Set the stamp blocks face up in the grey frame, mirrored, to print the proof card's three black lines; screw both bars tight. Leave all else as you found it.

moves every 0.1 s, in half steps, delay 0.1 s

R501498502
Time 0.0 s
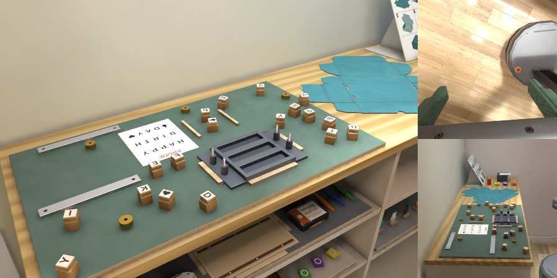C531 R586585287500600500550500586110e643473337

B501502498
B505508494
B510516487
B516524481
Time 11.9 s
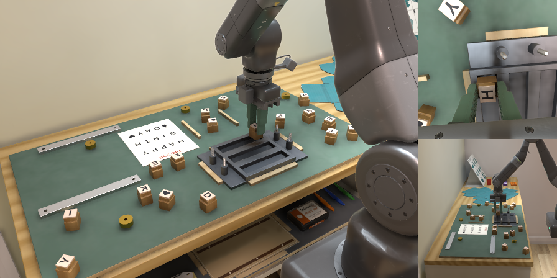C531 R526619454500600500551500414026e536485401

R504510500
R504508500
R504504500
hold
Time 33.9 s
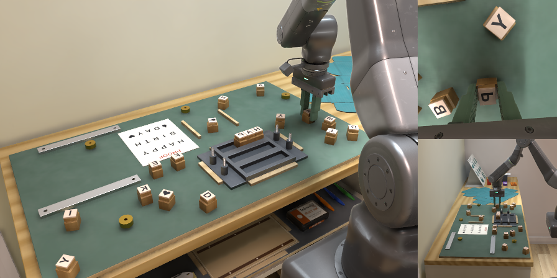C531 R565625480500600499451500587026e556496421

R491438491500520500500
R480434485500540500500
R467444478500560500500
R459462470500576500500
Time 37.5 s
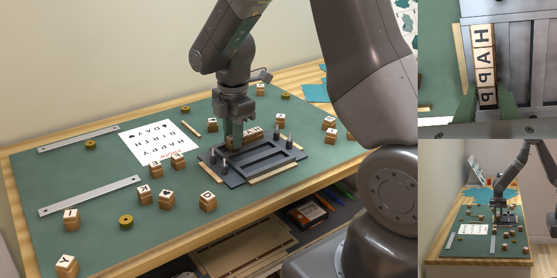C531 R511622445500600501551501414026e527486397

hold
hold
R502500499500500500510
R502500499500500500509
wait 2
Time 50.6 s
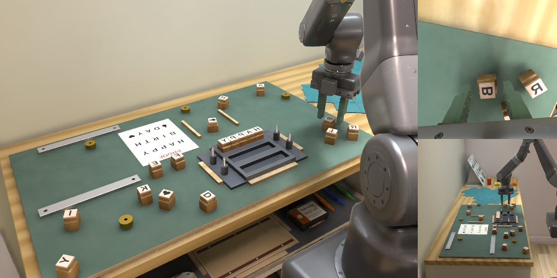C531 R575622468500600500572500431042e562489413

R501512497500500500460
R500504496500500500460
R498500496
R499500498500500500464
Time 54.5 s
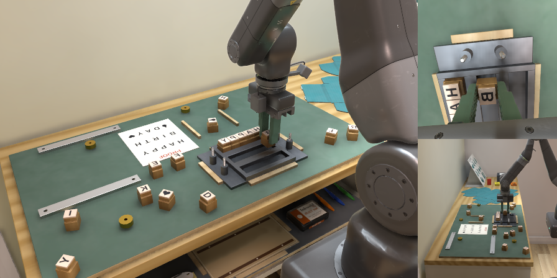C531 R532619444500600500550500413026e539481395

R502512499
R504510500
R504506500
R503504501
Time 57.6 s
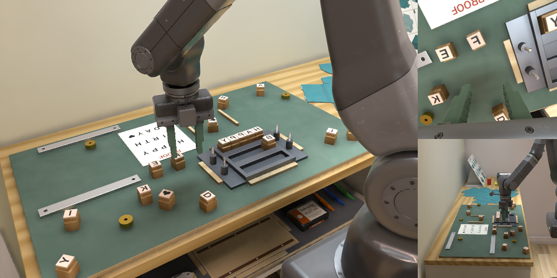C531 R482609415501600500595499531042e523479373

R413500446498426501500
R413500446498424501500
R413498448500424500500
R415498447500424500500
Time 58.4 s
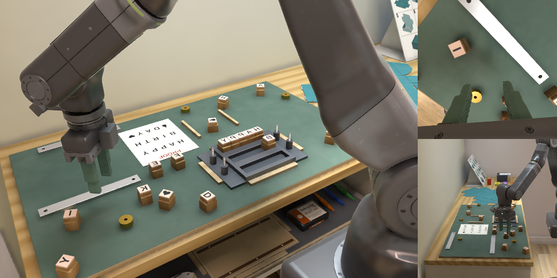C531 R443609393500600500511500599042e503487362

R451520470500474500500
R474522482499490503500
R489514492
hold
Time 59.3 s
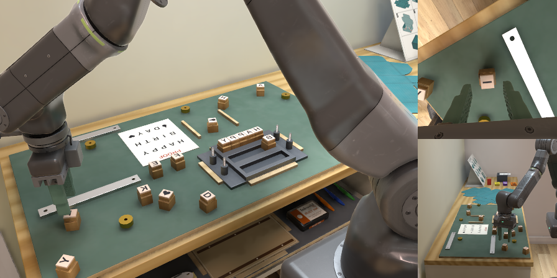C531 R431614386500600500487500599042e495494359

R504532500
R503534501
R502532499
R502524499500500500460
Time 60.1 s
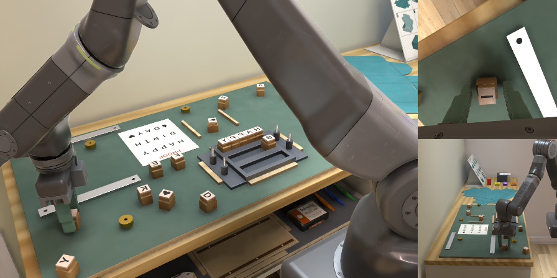C531 R431625386500600500487500599042e489499360

R503498501501500502473
hold
hold
hold
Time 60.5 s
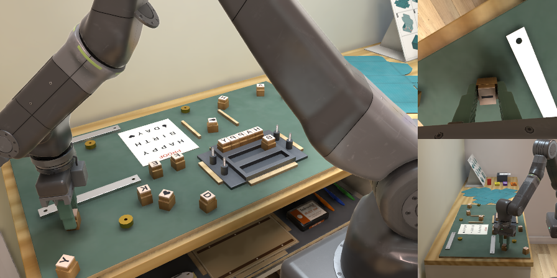C531 R431625386500600500487500599026e489499360

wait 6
R504498500
hold
hold
R502498499
R502494499
R502478499
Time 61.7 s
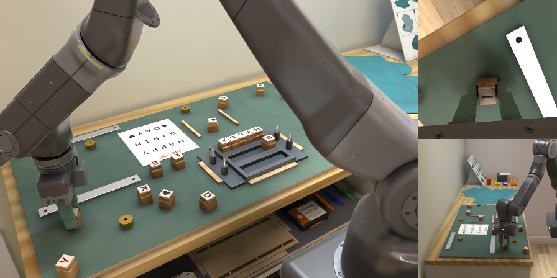C531 R431625386500600500487500599026e490498360

R504458500
R513438505500498500500
R527428514
R549440528500494500500
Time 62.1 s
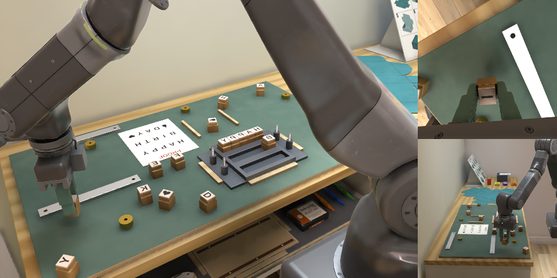C531 R433614387500600500486500599026e494494360

R571460542500492500500
R586478550500490500500
R592490554500488500500
R595498555499488498500
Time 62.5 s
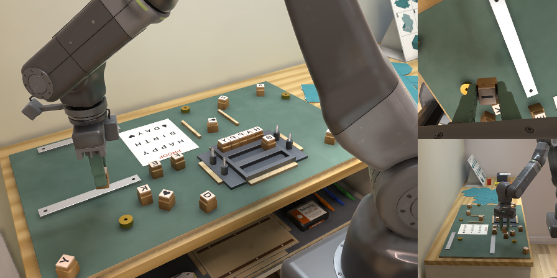C531 R446607394499600500481500598026e506485363

R595500555500488500500
R596498554502488499500
R596498554502488499500
R595498555502488499500
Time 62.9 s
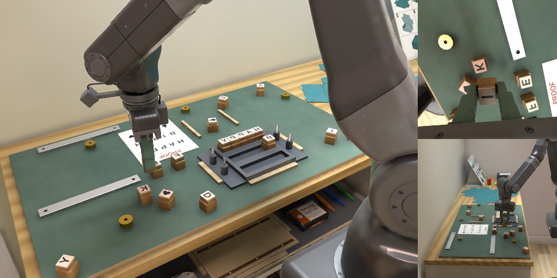C531 R469607408500600500470500596026e517480368

R595500557500488500500
R595498557500488500500
R595498555502490499500
R595498555501490497500
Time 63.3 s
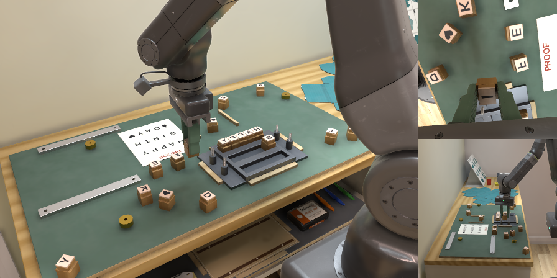C531 R487607418499600499463500593026e526477374

R595500555501488497500
R595500555502488499500
R593500556502488499500
R589506553500490500500
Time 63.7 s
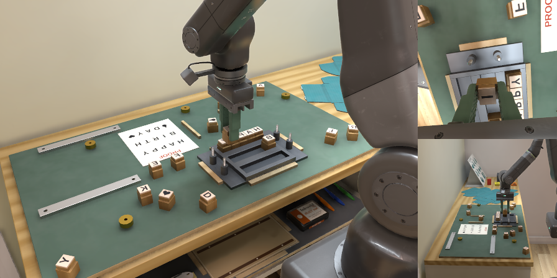C531 R511607432500600500454500589026e535476379

R579512546500492500500
R557520533
R535524519
R515516508
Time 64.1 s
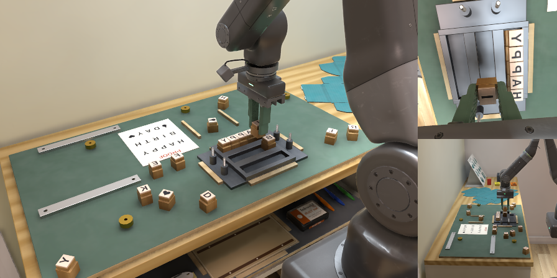C531 R526611440499600499450500586026e540477386

hold
hold
hold
hold
hold
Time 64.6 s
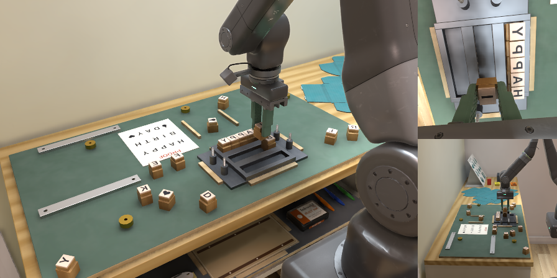C531 R527612441500600500450500586026e540478389

R499500498
R498500496
hold
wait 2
R500514500
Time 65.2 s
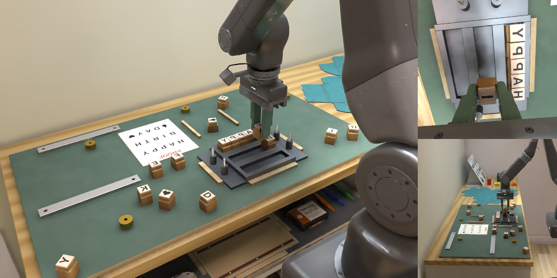C531 R526612441500600500450500586026e540478389

R500530500500498500500
R502534499
R502526499
R501520497
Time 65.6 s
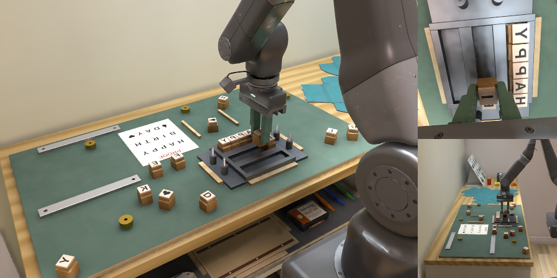C531 R526617441500600499449500586026e537480393

R499516498
R502512499
R504510500
R504508500
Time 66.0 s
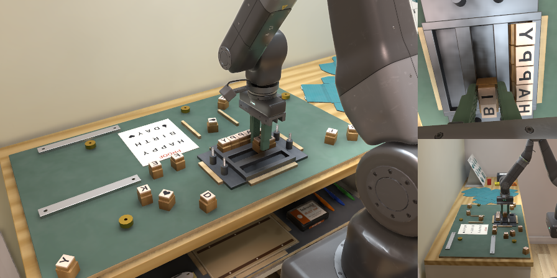C531 R526621441500600499449500586026e536483396

R503504501
hold
R502500499
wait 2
R502498499502500499510
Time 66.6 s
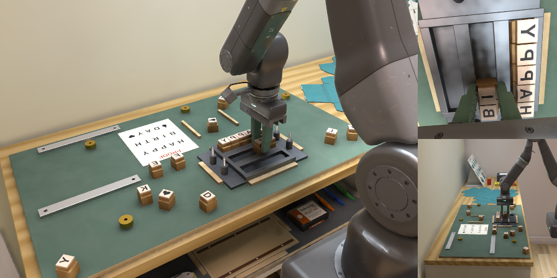C531 R527623441500600499449500586026e535483397

R502498499502500499509
hold
hold
hold
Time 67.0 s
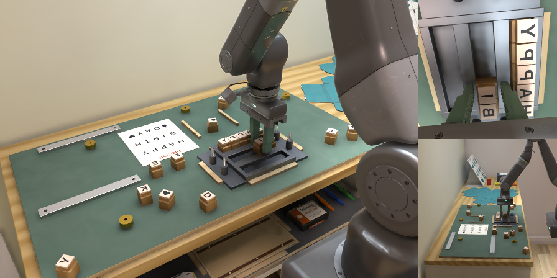C531 R527623441500600500449500586035e535483397

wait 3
R501480497
R504460498500502500507
R517446503500506500500
R535442508500510500500
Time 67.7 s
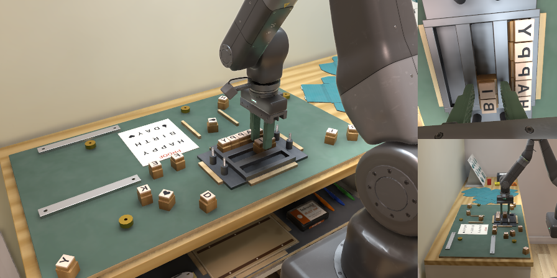C531 R527618441500600500450500586035e537481393

R560456516500522500500
R583476521500532500500
R596490525500538500500
R599496526500540500500
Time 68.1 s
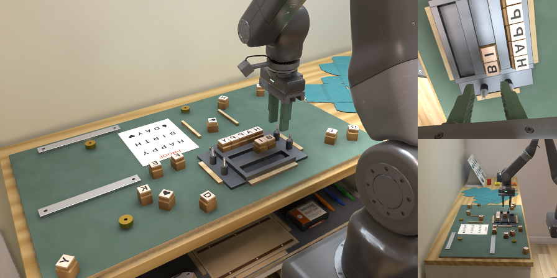C531 R539609444500600500464500593035e546477389

R601500525500540500500
R602500525499540498500
R601500527499542498500
R599502526499540498500
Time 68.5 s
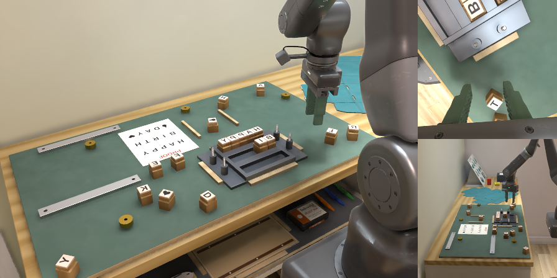C531 R561609450499600500493500600042e556477393

R593508524501536497500
R585514520501532497500
R560520516502522499500
R535522508
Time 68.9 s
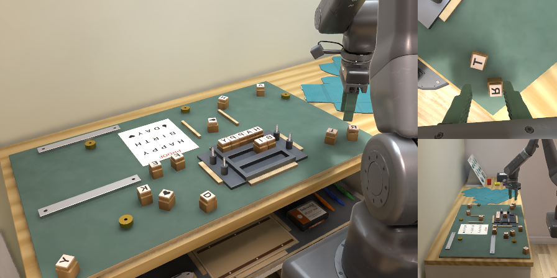C531 R582611455500600500521501598042e565480400

R512514503500502500500
R502504499
hold
hold
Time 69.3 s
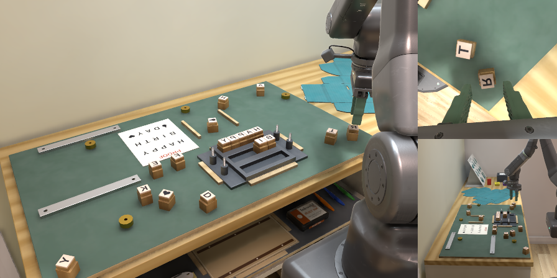C531 R587614457499600499526501597042e568482403

hold
hold
R498498496
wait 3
R497512499502496499500
R497526499502494499500
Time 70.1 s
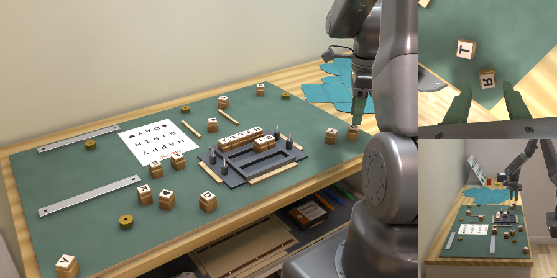C531 R587614457499600500525500597042e568482403

R497534499500494500500
R499536498500494500500
R499532498
R499524498500498500460
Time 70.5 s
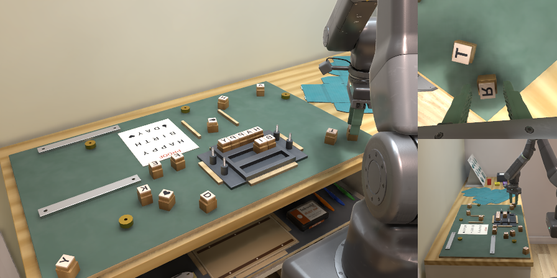C531 R586622457500600500521500598042e568485408

R499512498500500500460
R501504497500500500460
hold
R499500498500500500468
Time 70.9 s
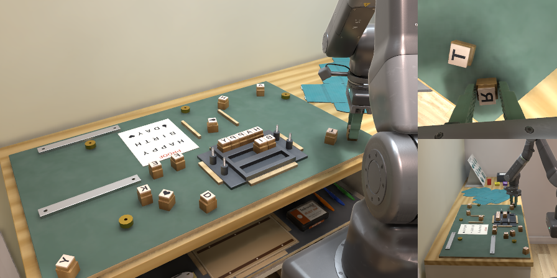C531 R586625457500600500520500598027e568487411

hold
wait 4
R499480498
R496460497
R490440494500496500500
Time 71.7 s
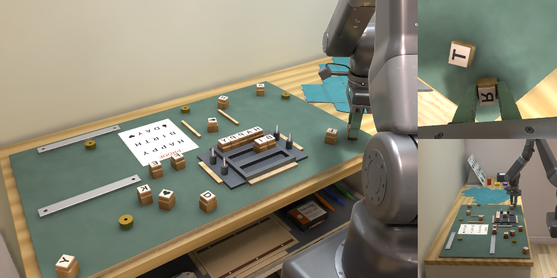C531 R586623457500600500520500598026e568487410

R481432492500492500500
R456440486500484500500
R432456477500476500500
R414474472500470500500
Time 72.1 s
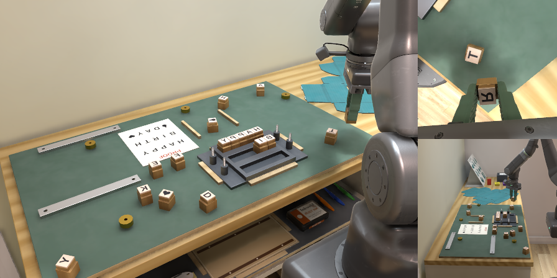C531 R581610455500600500514500599026e565480399

R406488469500468500500
R403498468500468500500
R402500467501468502500
R401498467501466502500
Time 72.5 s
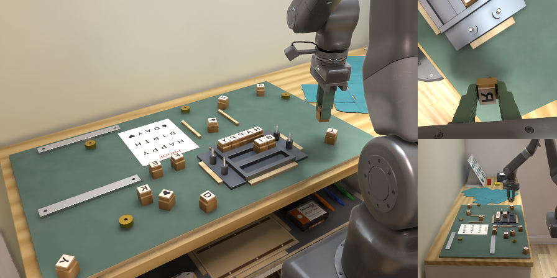C531 R564607450501600500493500600026e556476391

R401498469500466500500
R403502468498468501500
R404502470499470503500
R409508472499472503500
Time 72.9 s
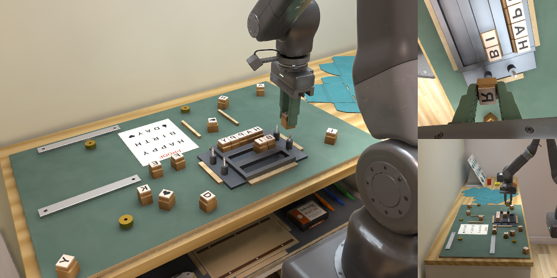C531 R542607444501600500468500595026e547476386

R419514474501476502500
R443520483500484500500
R468522489
R487516495499498503500
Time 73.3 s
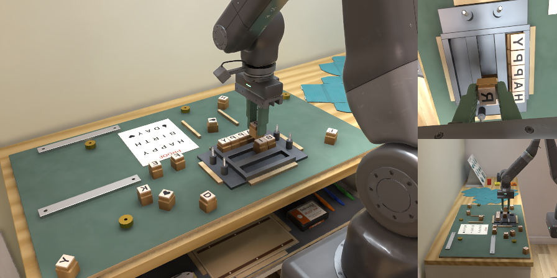C531 R523610438501600500450500586026e539477385

hold
hold
hold
hold
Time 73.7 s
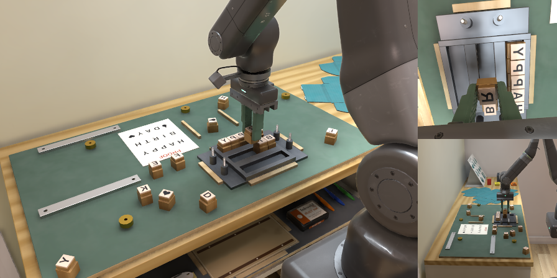C531 R521612438500600499449500586026e537478387

hold
R502498499
hold
R502500499
R502500499
hold
R502498499
R502506499
R501522497
R499532498
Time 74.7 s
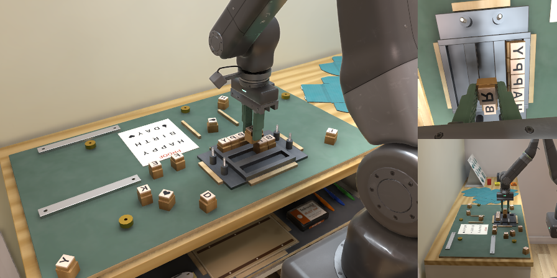C531 R521613438500600500449500586026e537478387

R499530498
R502524499
R502518499
R502514499
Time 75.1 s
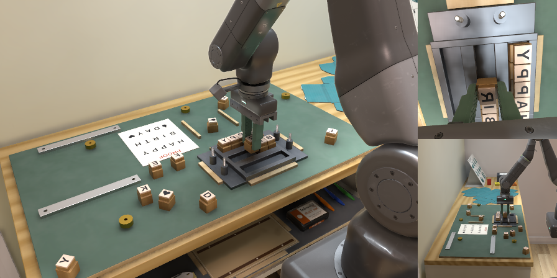C531 R521619438500600499449500586026e534481392

R504512498
R504512500
R504506500
R504502500
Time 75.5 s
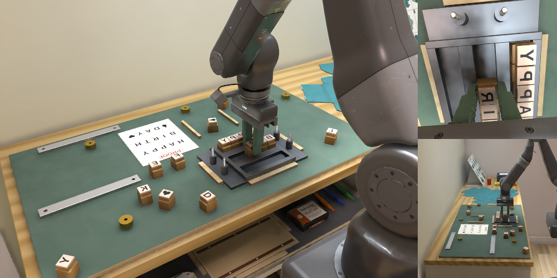C531 R521622438500600499449500586026e533483394

R502500499
hold
hold
R502500499502500499510
R502500499502500499509
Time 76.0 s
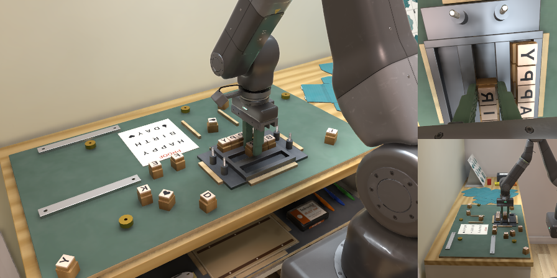C531 R522623438500600500449500586026e532483395

hold
hold
hold
hold
hold
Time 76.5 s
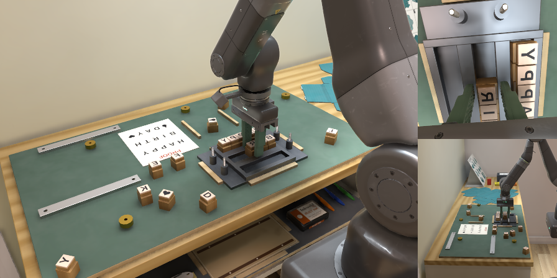C531 R522623438500600500449500586035e532483395

hold
R501478497
R504456500500502500507
R520442504500510500500
R538442511500520500500
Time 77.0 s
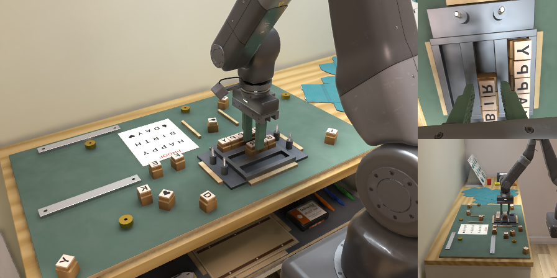C531 R523617438500600500450500587035e535481391

R564458518500538500500
R587478525500554500500
R600492530500562500500
R603496531500564500500
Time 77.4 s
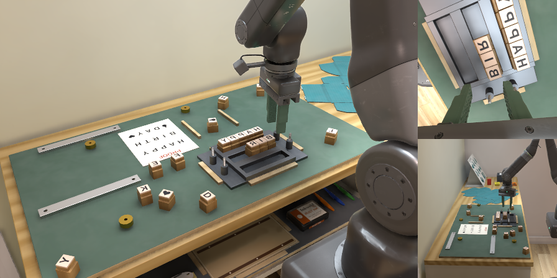C531 R538609443500600500480500598042e545476387

R601498532499566498500
R601502532499566498500
R598508529500562500500
R589514524502554499500
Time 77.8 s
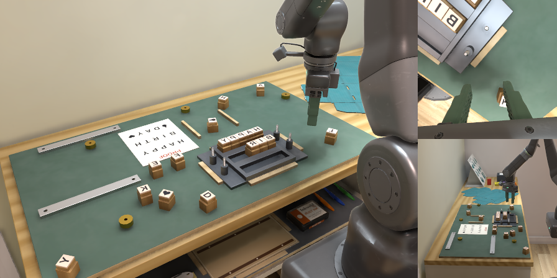C531 R560609450499600499529501596042e554477392

R563520517501536497500
R536524510499516498500
R516516506
R504504500502502499500
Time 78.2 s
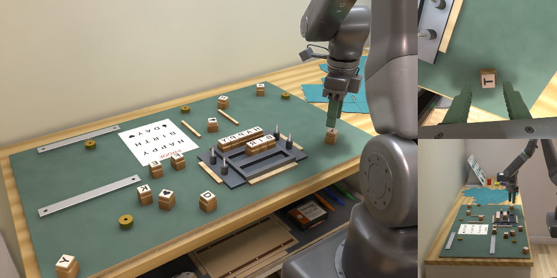C531 R572613453499600499550501587042e560480399

hold
hold
hold
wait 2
R497500499
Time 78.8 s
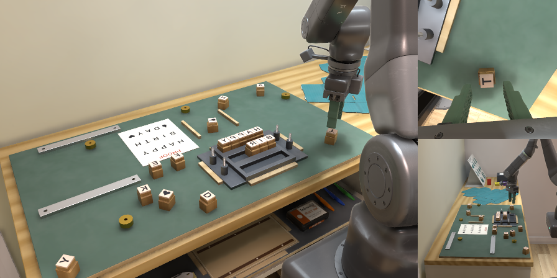C531 R573614453500600500551500586042e561480400

hold
R499498498
hold
hold
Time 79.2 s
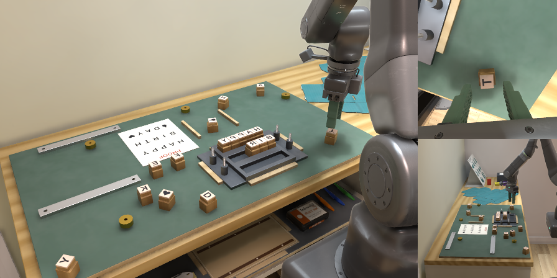C531 R572614453500600500551500586042e560480400

R499512498
R499526498500502500500
R499534498
R498536496
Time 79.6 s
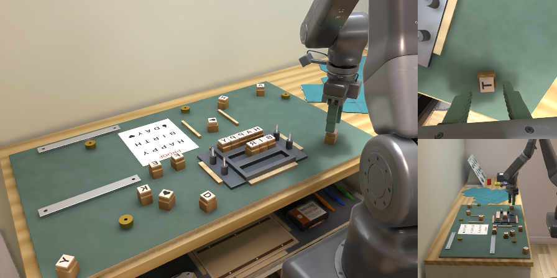C531 R572618453500600500551500586042e560482402

R499532498
R499524498500500500460
R501514497500500500460
R501506497500500500460
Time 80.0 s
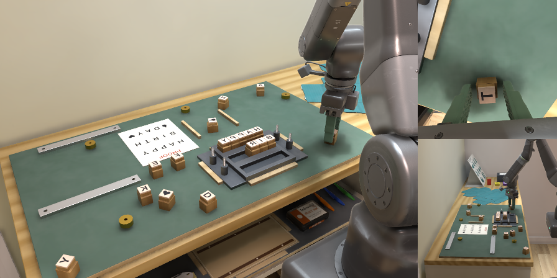C531 R572624453500600500551500586042e560485408

hold
R499498498
R499498498500500500473
hold
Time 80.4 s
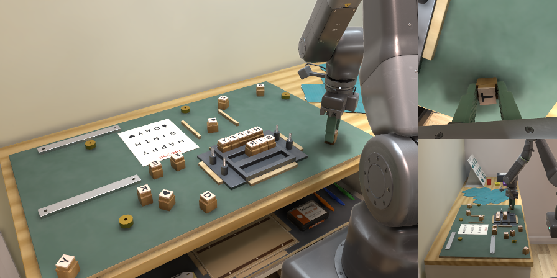C531 R572625453500600500551501586026e560486409

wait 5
R499478498
R498456496500504500500
R489438492500518500500
R475432490500534500500
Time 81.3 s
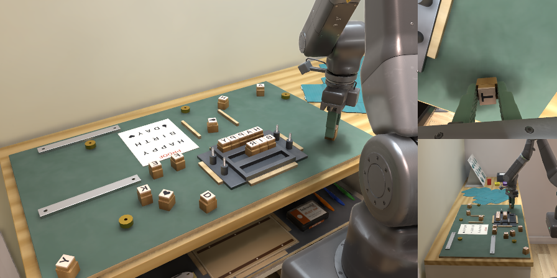C531 R572620453500600500553501585026e560483405

R455442484500556500500
R436460477500574500500
R427478472500582500500
R423490472500582500500
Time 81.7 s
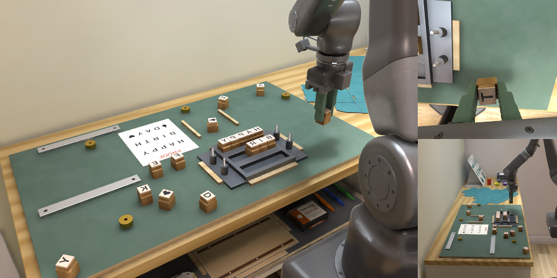C531 R563608450500600500582500558026e557477393

R421498473500584500500
R422500471501584502500
R422500471501584502500
R423498472499584503500
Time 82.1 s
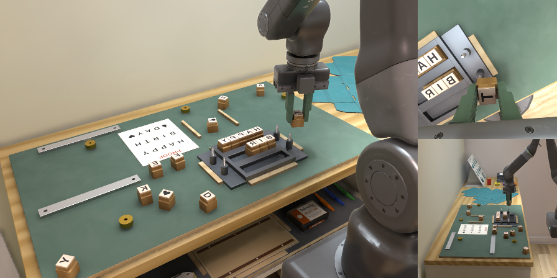C531 R548607445501600500600499507026e550476387

R423500472499584503500
R423502472500584500500
R425508472500580500500
R428512474501572502500
